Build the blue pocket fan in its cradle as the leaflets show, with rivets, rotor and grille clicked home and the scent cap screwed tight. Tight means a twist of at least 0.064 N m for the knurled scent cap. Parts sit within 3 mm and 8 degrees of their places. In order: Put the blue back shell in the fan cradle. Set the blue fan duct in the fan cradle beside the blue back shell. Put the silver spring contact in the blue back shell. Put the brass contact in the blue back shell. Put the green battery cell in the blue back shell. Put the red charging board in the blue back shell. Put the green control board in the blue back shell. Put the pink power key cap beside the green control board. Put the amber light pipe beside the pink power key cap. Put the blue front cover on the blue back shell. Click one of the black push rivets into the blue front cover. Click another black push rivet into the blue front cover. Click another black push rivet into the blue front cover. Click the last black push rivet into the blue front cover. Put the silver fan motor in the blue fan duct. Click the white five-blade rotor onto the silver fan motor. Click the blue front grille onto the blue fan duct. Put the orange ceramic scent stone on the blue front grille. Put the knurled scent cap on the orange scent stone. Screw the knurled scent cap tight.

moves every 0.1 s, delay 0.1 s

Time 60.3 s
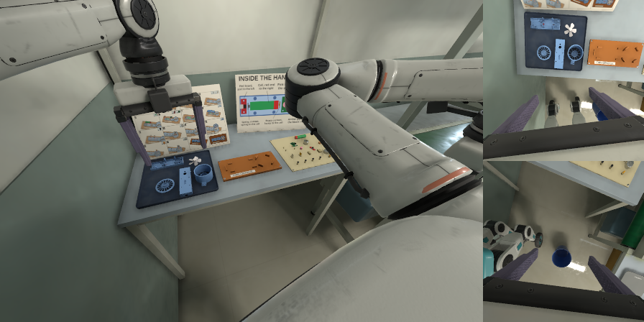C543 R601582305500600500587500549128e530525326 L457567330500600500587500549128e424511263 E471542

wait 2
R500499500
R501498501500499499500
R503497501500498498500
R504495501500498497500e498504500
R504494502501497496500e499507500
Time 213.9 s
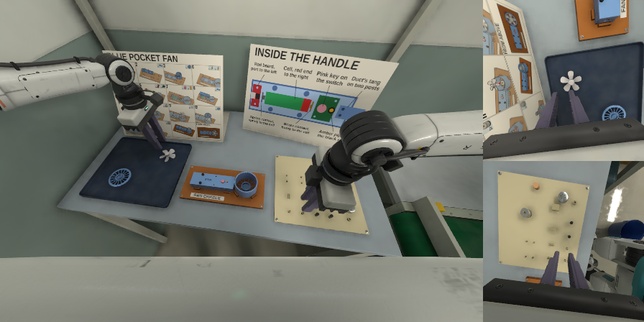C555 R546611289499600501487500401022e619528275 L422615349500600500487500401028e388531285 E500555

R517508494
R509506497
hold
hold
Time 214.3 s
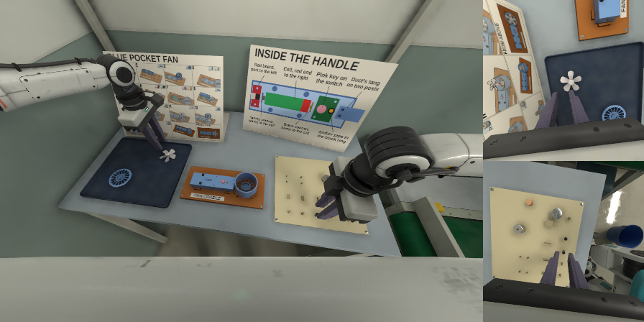C555 R555614286500600500487500401022e626531266 L422616349500600500487500401028e388531285 E500555

hold
hold
hold
R500506500
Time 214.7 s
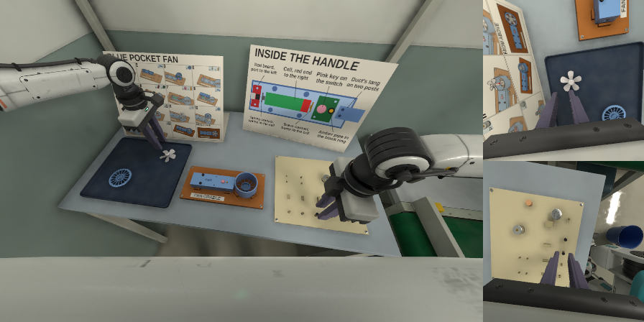C555 R555615286500600500487500401022e626531266 L422616349500600500487500401028e388531285 E500555

R500512500
R500514500
R500512500
R500507500
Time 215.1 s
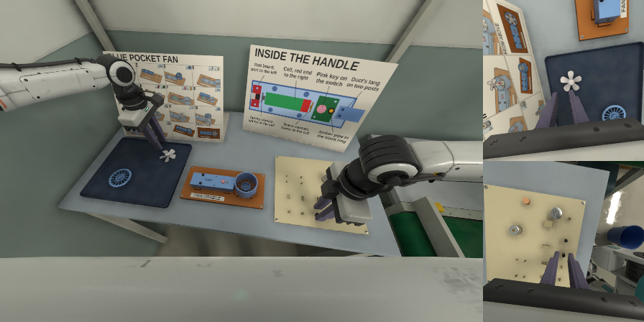C555 R555619286500600500487500401022e625533267 L422616349500600500487500401028e388531285 E500555

R500502500
hold
hold
R500500500500500500478
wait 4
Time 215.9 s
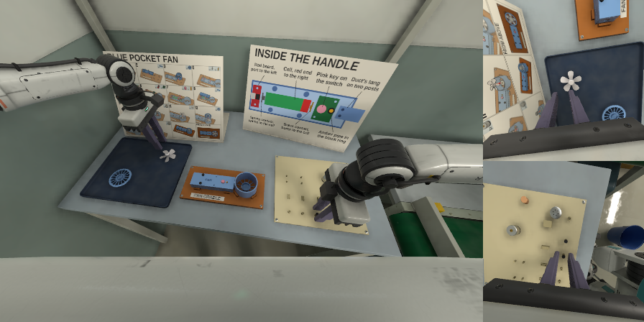C555 R555621286500600500487500401022e625533267 L422616349500600500487500401028e388531285 E500555

hold
R500499500
R500497500
R500494500
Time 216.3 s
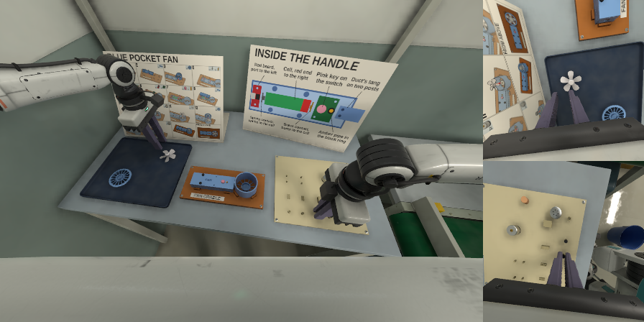C555 R555620286500600500487500401007e625533267 L422616349500600500487500401028e388531285 E500555

R496490502
R490487504
R479485508
R468484513
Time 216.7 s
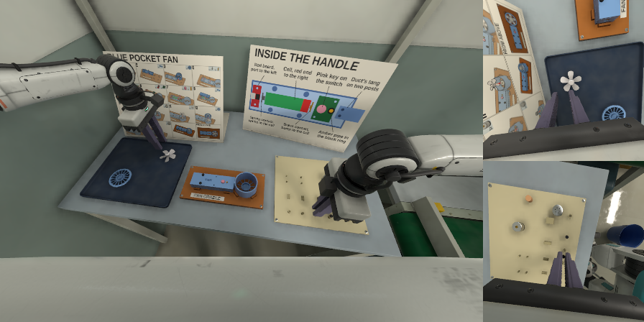C555 R552615287500600500487500401007e624532269 L422616349500600500487500401028e388531285 E500555

R457484517e462488542
R449486520e453488544
R443488522e448491541
R440490522 L500500500
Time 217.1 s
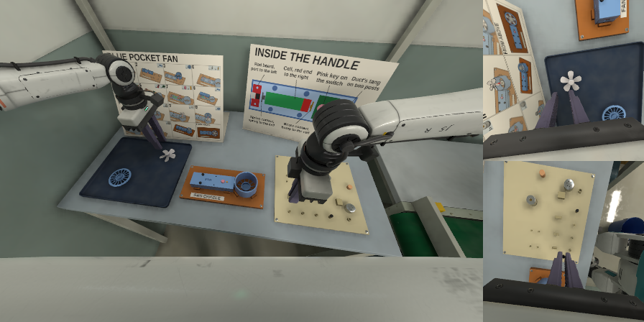C555 R532608295501600499487500401007e608527287 L422615349500600500487500401028e388531285 E500555

R439492523
R439494523
R440497523
R442500523
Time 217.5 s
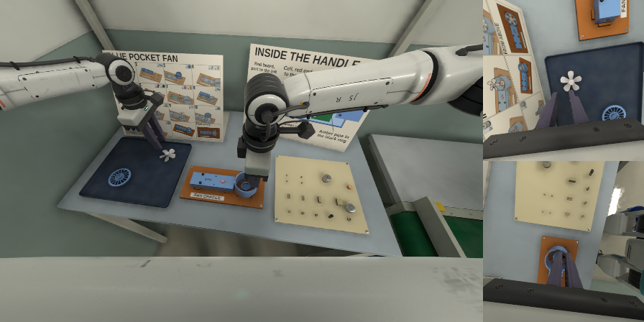C555 R505605305501600499487499401007e582525300 L423615349500600500487500401028e388530285 E500555

R447504522
R453508519
R465510515
R477511511
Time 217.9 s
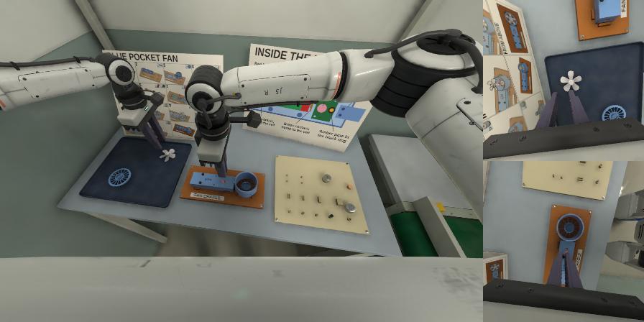C555 R482607313501600499487499401007e558528304 L423615349500600500487500401028e388530285 E500555

R488510507
R496507503
R499504501
hold
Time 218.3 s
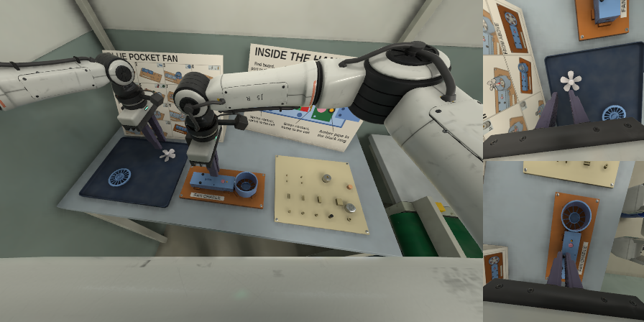C555 R478610315500600500487500401007e551531304 L423615349500600500487500401028e388530285 E500555

hold
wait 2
R501503499
R501505498
R501506499
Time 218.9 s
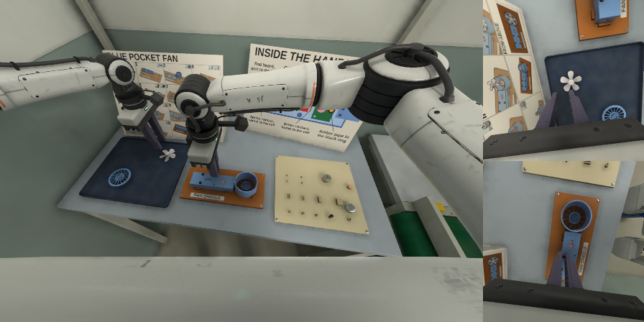C555 R478611315500600500487500401007e551532304 L422615349500600500487500401028e388530285 E500555

R501505500
R500503500
hold
hold
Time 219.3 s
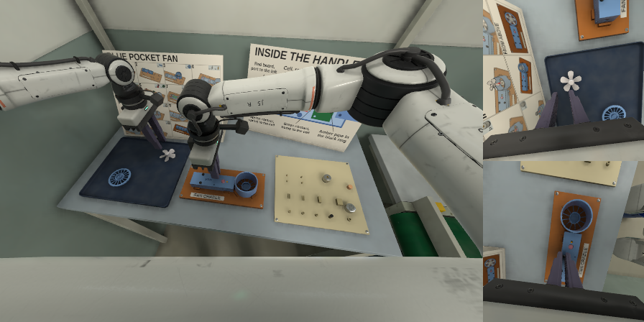C555 R478613315500600500487500401007e551533304 L422615349500600500487500401028e388530285 E500555

hold
R500503500
R500506500
R500508500
R500509500
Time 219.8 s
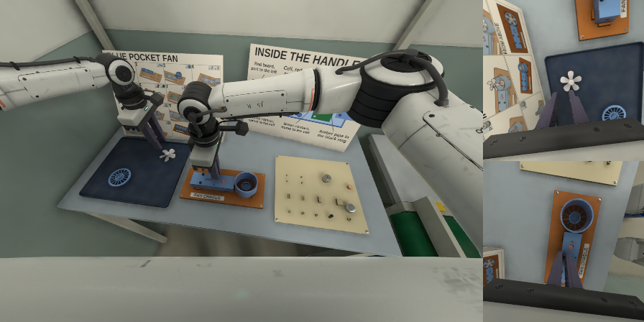C555 R478614315500600500487500401007e551533304 L422615349500600500487500401028e388530285 E500555

R500511500
R500513499
R500513499
hold
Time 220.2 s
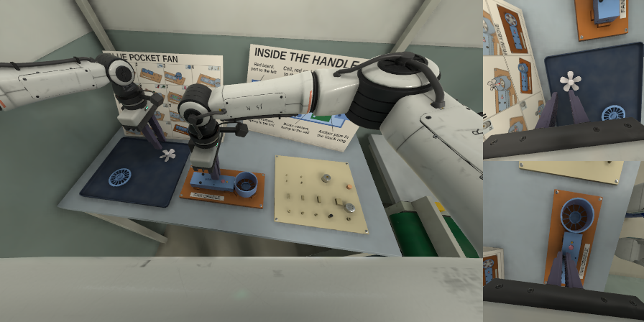C555 R478615315500600500487500401007e551534304 L422615349500600500487500401028e388531285 E500555

R500510499
R500507499
R500504499
R500502500
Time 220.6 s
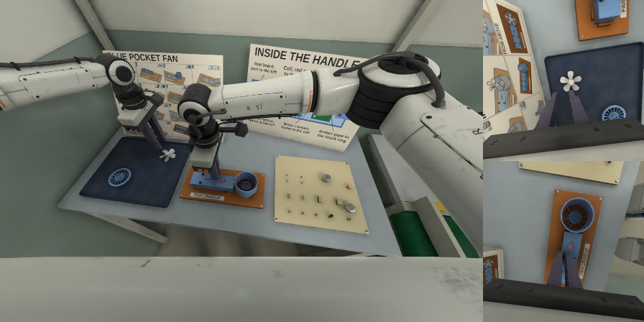C555 R478615315500600500487500401007e551534304 L422615349500600500487500401028e388531285 E500555

hold
hold
R500502500500501500515
hold
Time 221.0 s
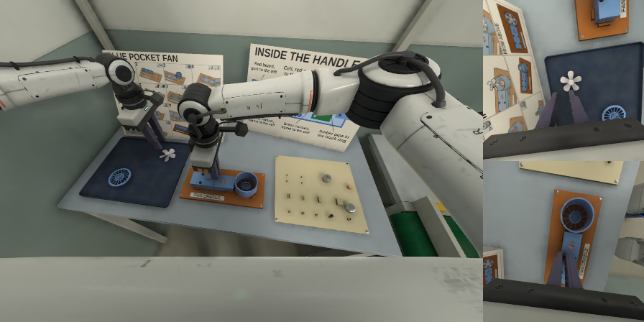C555 R478615315500600500487500401007e551534304 L422615349500600500487500401028e388530285 E500555

R500502500500500500500
hold
R501501499
hold
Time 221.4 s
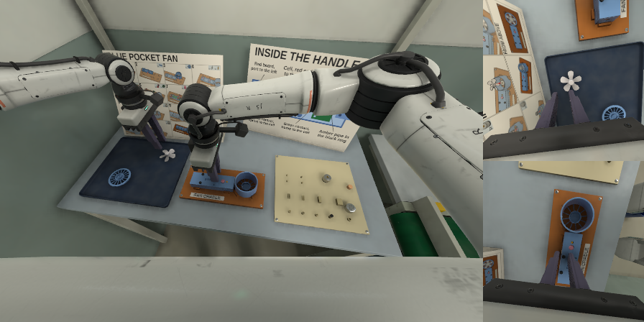C555 R478615315500600500487500401022e551534304 L422615349500600500487500401028e388530285 E500555

R501498499
R501492499
R507486498
R519483494
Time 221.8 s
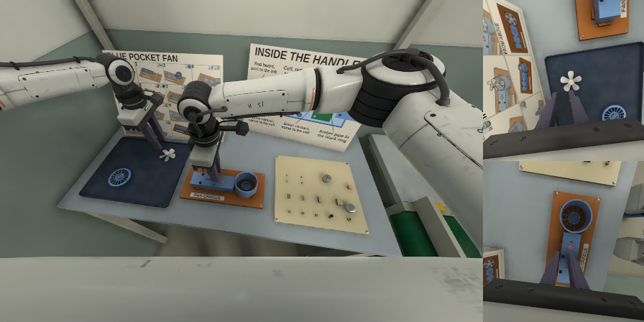C555 R479613314500600500487500401022e551533304 L422615349500600500487500401028e388530285 E500555

R535484489
R549488483e550485497
R558493480
R563497478
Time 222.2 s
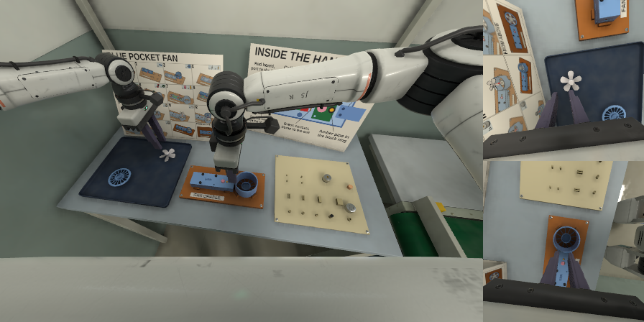C555 R496606309500600501487501401022e567527303 L422615349500600500487500401028e388530285 E500555

R565499477
R565501477
R565503477
R565505478e558501460
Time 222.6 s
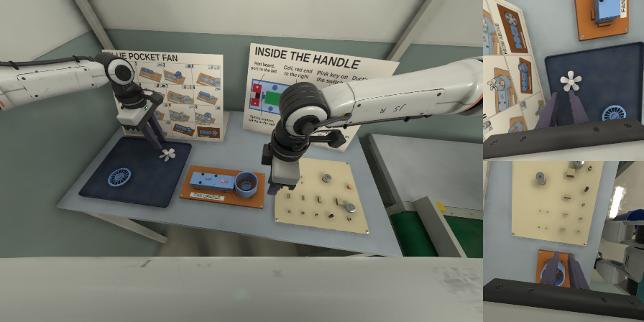C555 R524606299499600501486501401022e595525295 L422615349500600500487500401028e388530285 E500555

R564507478e556502452
R563508478e552507444
R557509479e545510441
R548510483e532509447
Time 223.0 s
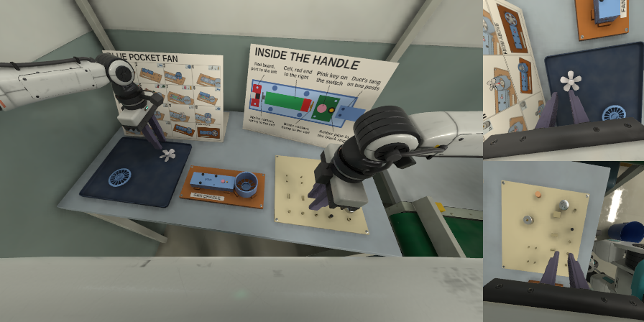C555 R552609289499600500486500401022e621528273 L422615349500600500487500401028e388531285 E500555

R535511488
R522510493
R511507496
hold
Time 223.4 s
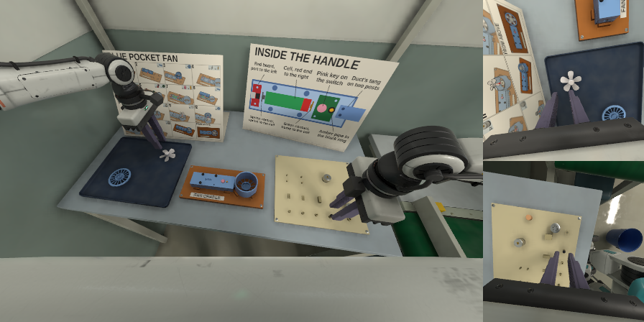C555 R565613285499600500487500401022e632531254 L422615349500600500487500401028e388530285 E500555

R501501500
hold
hold
hold
R501506500
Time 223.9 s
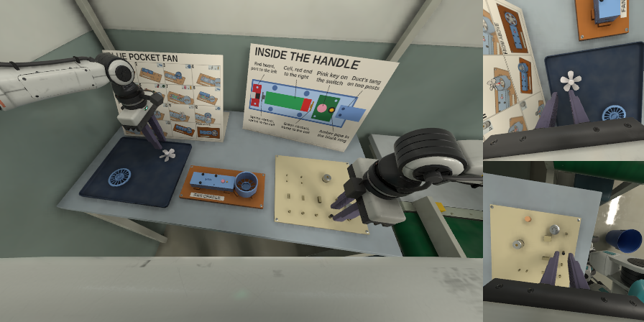C555 R565614285500600500487500401022e632531253 L422615349500600500487500401028e388530285 E500555

R501512500
R501514500
R500512500
R500507500
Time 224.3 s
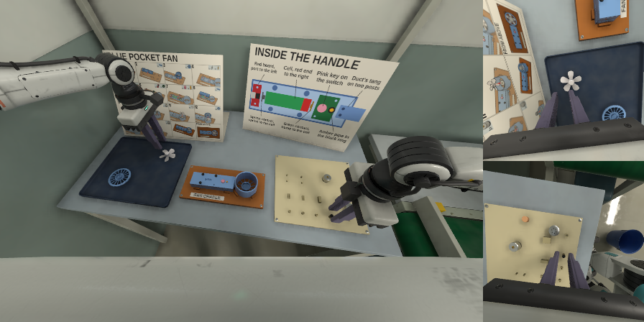C555 R566618285500600500486500401022e632533254 L422615349500600500487500401028e388530285 E500555

R500502500
hold
hold
R500500500500500500478
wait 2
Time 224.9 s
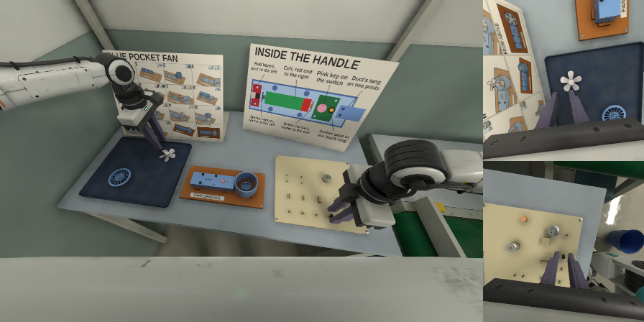C555 R566620285500600500487500401022e632533254 L422615349500600500487500401028e388530285 E500555

hold
hold
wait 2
R500497500
R499494501
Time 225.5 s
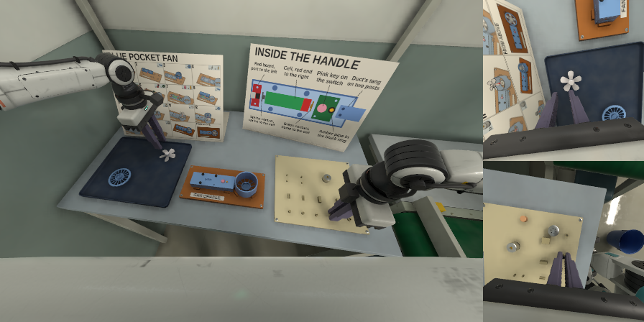C555 R566620284500600500487500401007e632533254 L422615349500600500487500401028e388530285 E500555

R496491501
R491488503
R481486505
R471485508
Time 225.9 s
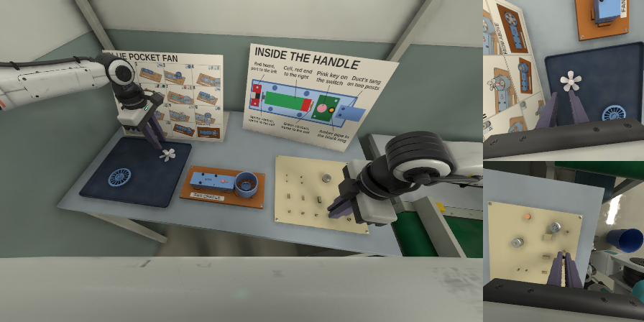C555 R563615286500600500486500401007e631532256 L422615349500600500487500401028e388530285 E500555

R460486511e471489548
R450487513e462487554
R444488514e452489554
R441490515e449491548
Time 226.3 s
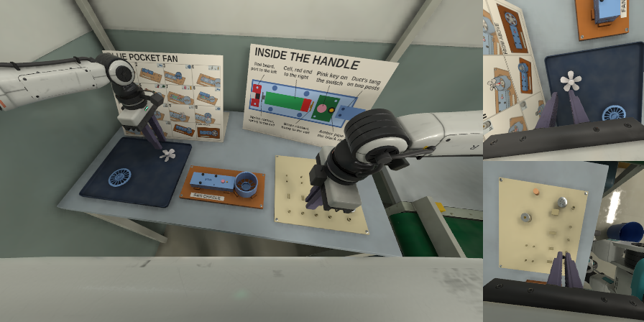C555 R544609290501600500486500401007e618528276 L422615349500600500487500401028e388530285 E500555

R440492515
R440493516
R439494516
R439496516
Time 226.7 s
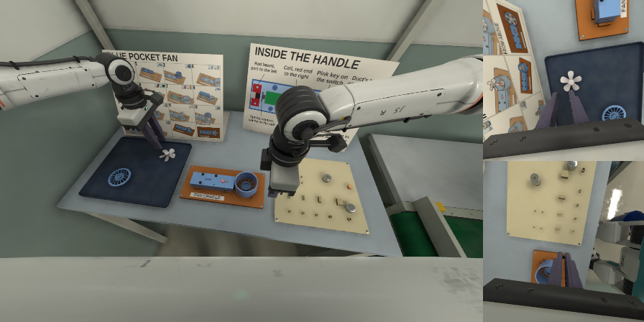C555 R517605297501600499486500401007e593524296 L422615349500600500487500401028e388530285 E500555

R441499516
R442502515
R448505514
R455508513
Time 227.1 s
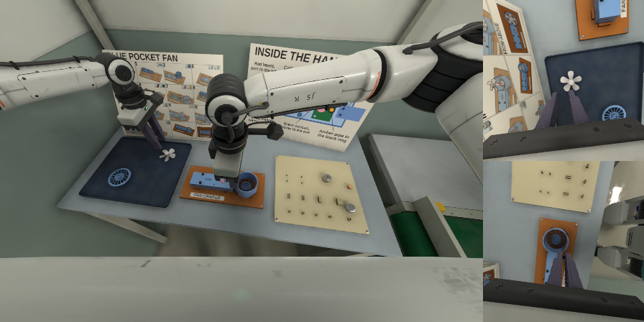C555 R491605303501600499486499401007e567526303 L423615349500600500487500401028e388530285 E500555

R467510510
R478511508
R488510505
R496507503
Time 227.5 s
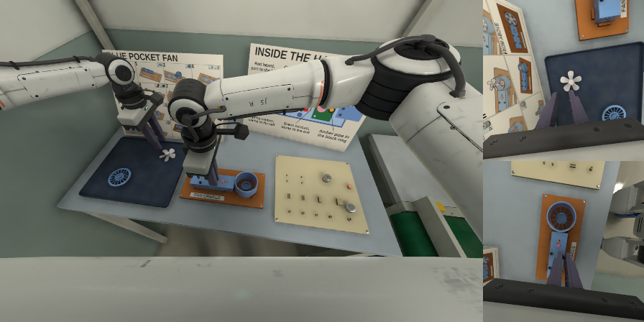C555 R477609307500600499486500401007e552529304 L422615349500600500487500401028e388530285 E500555

hold
R501501501
R500500500
hold
R500500500
hold
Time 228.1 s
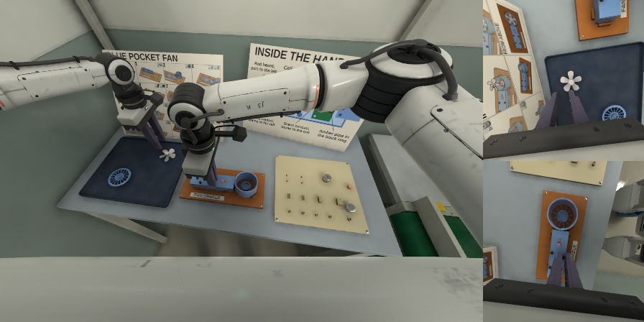C555 R477610307500600500487500401007e551531304 L422615349500600500487500401028e388530285 E500555

hold
R501502500
R502505500
R502506500
R501505500
R500503499
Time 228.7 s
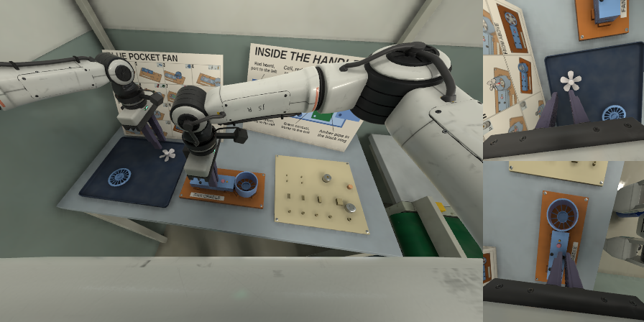C555 R478612307500600500487500401007e551531304 L422615349500600500487500401028e388530285 E500555

hold
R500501500
hold
hold
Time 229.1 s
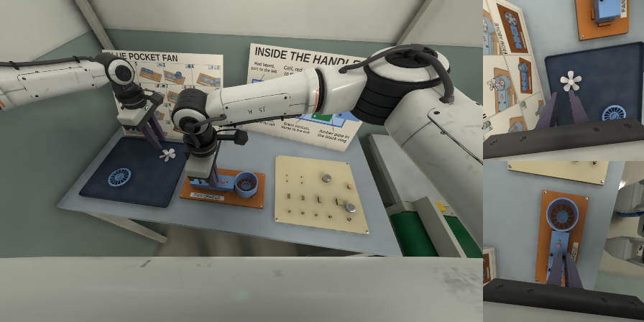C555 R478613307500600500486500401007e551532304 L422615349500600500487500401028e388530285 E500555

R500503500
R500506500
R500508500
R500508500
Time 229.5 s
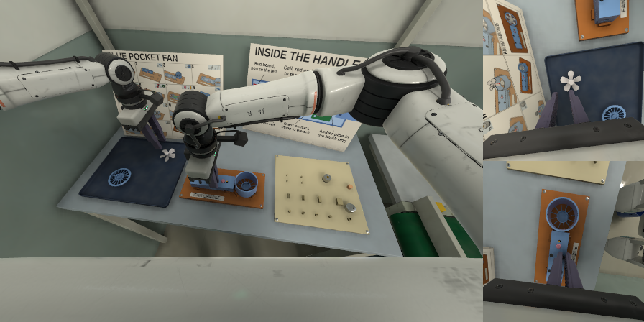C555 R477614307500600500487500401007e551533304 L422615349500600500487500401028e388530285 E500555

R500511500
R500513500
hold
hold
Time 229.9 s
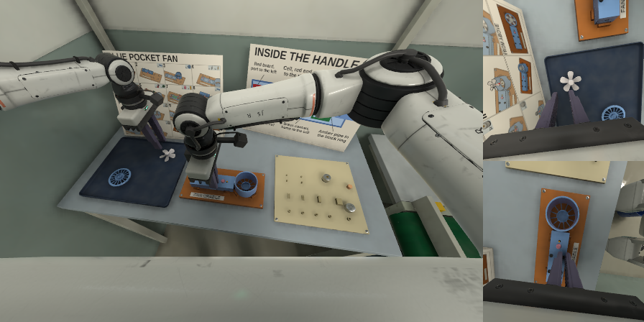C555 R477615308500600500486500401007e551533304 L422615349500600500487500401028e388530285 E500555

R501509499
R501506499
R501503500
R501501500
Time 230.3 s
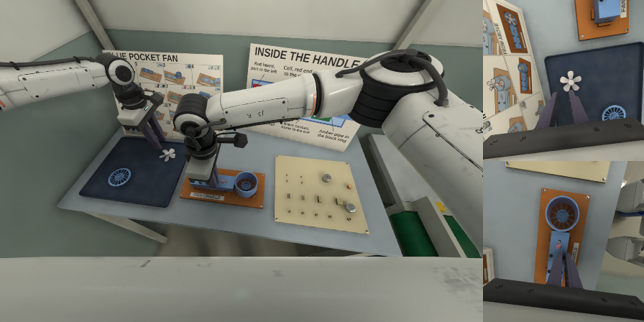C555 R477615307500600500486500401007e551533304 L422615349500600500487500401028e388530285 E500555

hold
hold
R500501500500500500517
hold
hold
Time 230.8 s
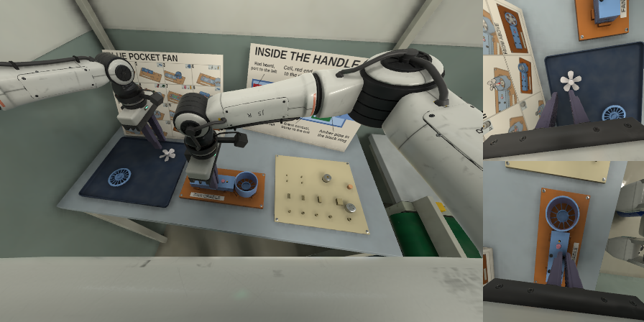C555 R477615307500600500487500401008e551533304 L422615349500600500487500401028e388530285 E500555

R501501500
hold
hold
R501498501e499496500
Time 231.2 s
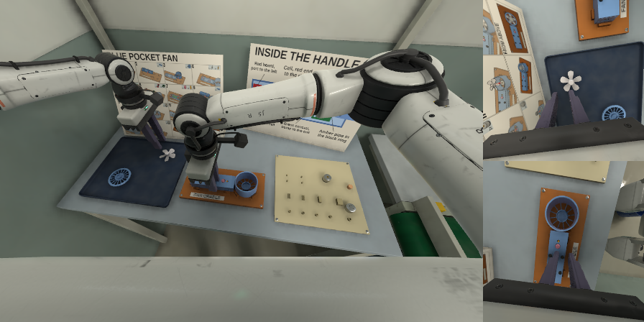C555 R477615307500600500487500401024e551533304 L422615349500600500487500401028e388530285 E500555

R501494501e500493500
R505489501
R515487501
R529487502
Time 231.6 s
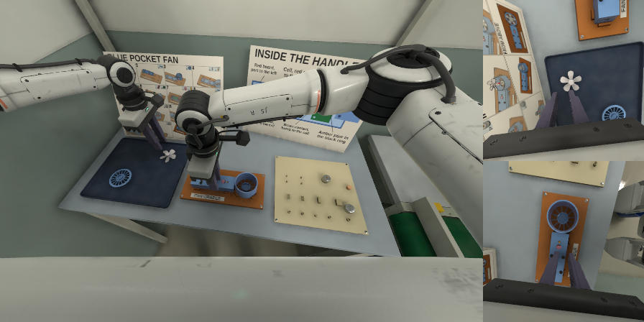C555 R479613307500600500487500401024e552532304 L423616349500600500487500401028e388531285 E500555

R542488504
R552490505
R558493505
R561496506
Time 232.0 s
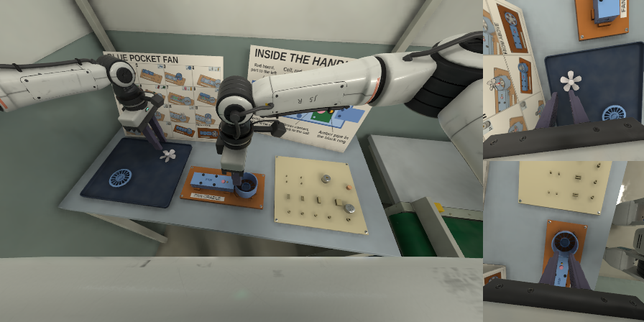C555 R499608309499600500487500401024e570528303 L422616349500600500487500401028e388531285 E500555

R562497506
R563499506
R563500506
R562501506e547499468
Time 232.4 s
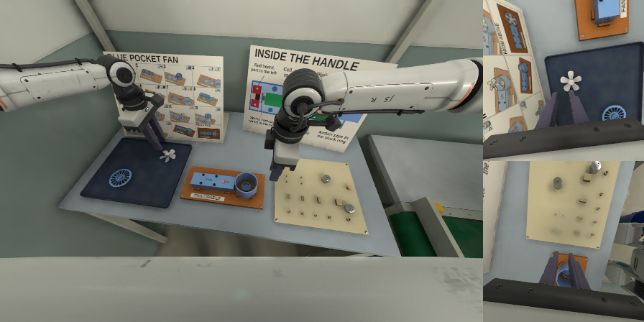C555 R527607312499600500487500401024e596527295 L422616349500600500487500401028e388531285 E500555

R562503506e543499465
R560504505
R559505505
R553508505
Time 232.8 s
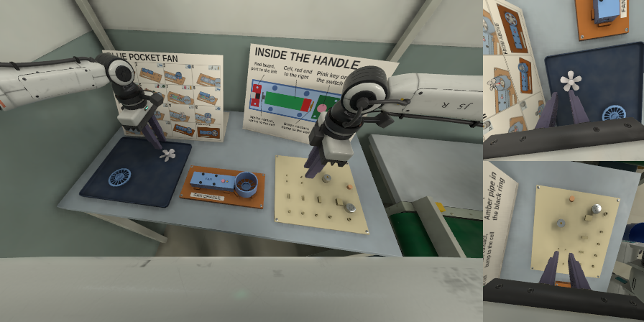C555 R554607314499600500487500401024e616527279 L422615349500600500487500401028e388531285 E500555

R543510504
R529510503
R516509502
R508506501
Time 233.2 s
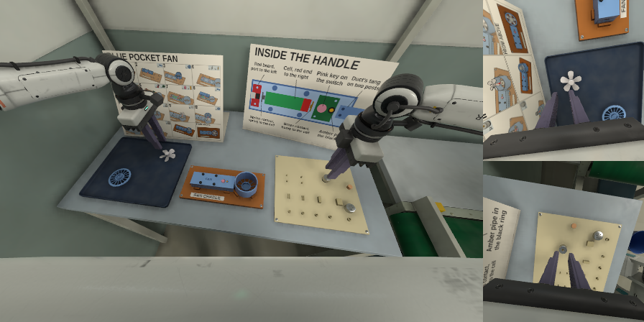C555 R570611316499600500487500401024e625530267 L422615349500600500487500401028e388530285 E500555

R503503500
R500501500
hold
hold
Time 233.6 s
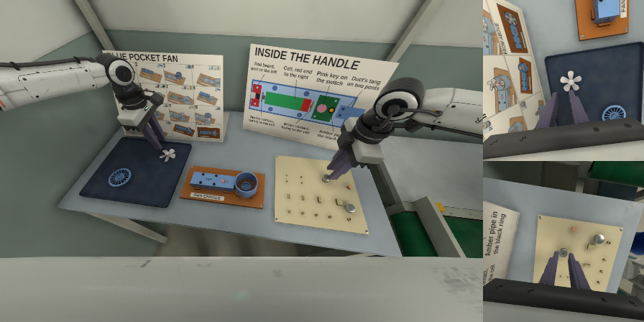C555 R571612316500600500487500401024e626531266 L422615349500600500487500401028e388531285 E500555

R500500500500500500518
hold
hold
hold
hold
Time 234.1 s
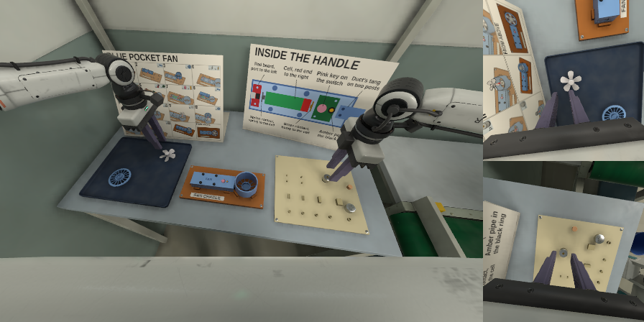C555 R571612316500600500487500401042e626531266 L422615349500600500487500401028e388531285 E500555

hold
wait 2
R499504500
R499508500
R499513500
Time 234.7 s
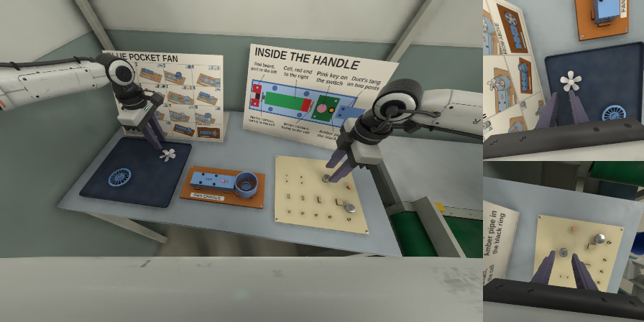C555 R571614316500600500487500401042e626531266 L423615349500600500487500401028e388531285 E500555

R500516500
R500513500e498502503
R500509500e498498502
R500504501e499500502
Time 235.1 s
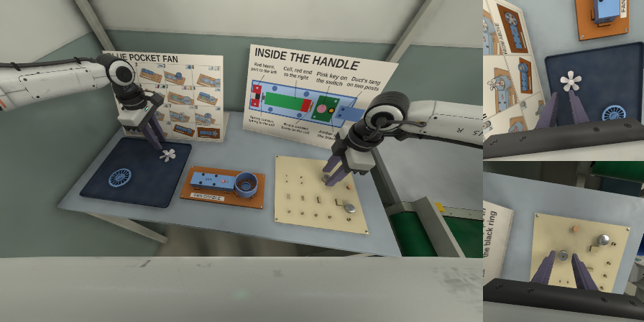C555 R571620316500600500487500401042e625533268 L422616349500600500487500401028e388531285 E500555

hold
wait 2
R500500500500500500476
hold
hold
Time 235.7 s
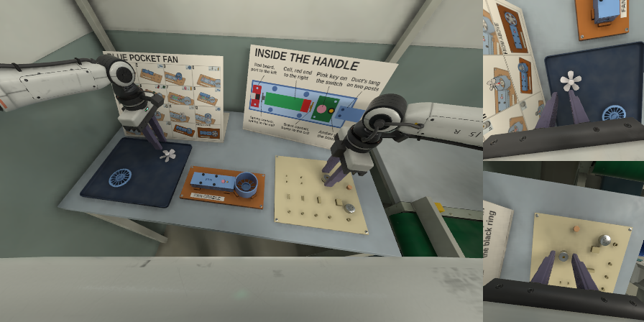C555 R571621316500600500487500401042e625533268 L422616349500600500487500401028e388531285 E500555

hold
hold
R500500500500500500492
hold
R500497500
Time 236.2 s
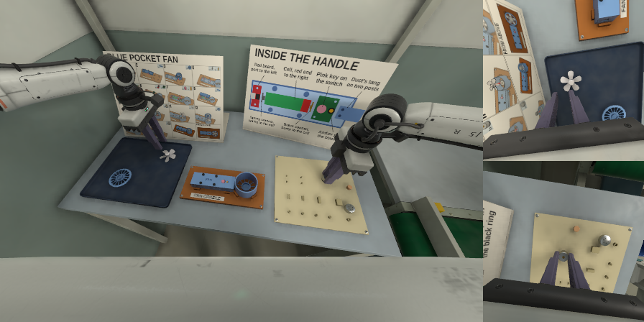C555 R571621316500600500487500401022e625533268 L422616349500600500487500401028e388531285 E500555

R499494500500500500504
R495489499
R489484498
R476481497
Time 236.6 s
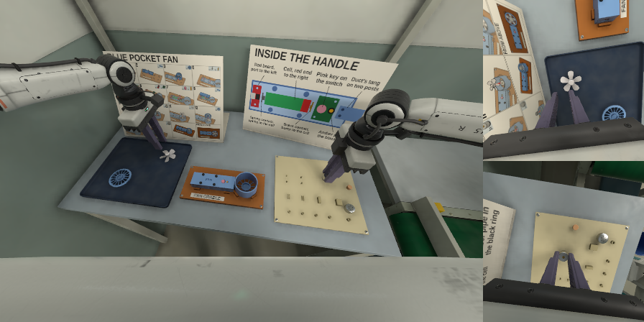C555 R570617316500600500486500401023e625532268 L422616349500600500487500401028e388531285 E500555

R464481496
R453484495e477490529
R445487493
R440489493
